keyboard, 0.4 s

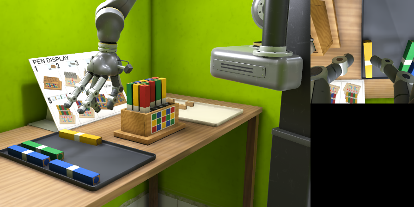R -170 294 1181, -10 99 3, -62 -4 -78, 34, tips 0 -30 176, 30 122 159, 0 27 178, -30 125 157. Base. Camera 433, 0 24 97, 100 0 0

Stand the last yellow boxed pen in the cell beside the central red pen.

> a21 f53 s9 i1 j1
